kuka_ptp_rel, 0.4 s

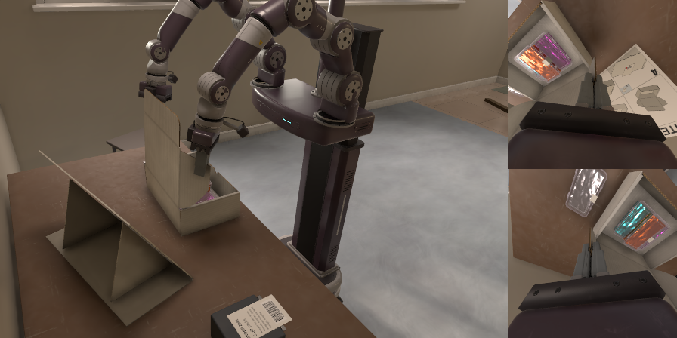R joints 1 36 2 102 6 31 -48, 514 -184 232, 15 5 -99, -67 74 -6, 6. L joints 1 23 27 86 6 34 -47, 512 181 229, 15 -6 -99, 66 75 6, 6. Torso joints 760. Base. Camera 859 954 725, -48 -72 -50, -85 53 5

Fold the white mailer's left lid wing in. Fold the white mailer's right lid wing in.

R: PTP_REL {A1 -5.11, A2 -4.53, A3 2.86, A4 6.87, A5 -5.59, A6 -8.83, A7 38.54}
R: GRIP(0.4)
L: PTP_REL {A1 -5.06, A2 -5.21, A3 3.11, A4 6.96, A5 -4.93, A6 -8.80, A7 37.78}
L: GRIP(0.0)
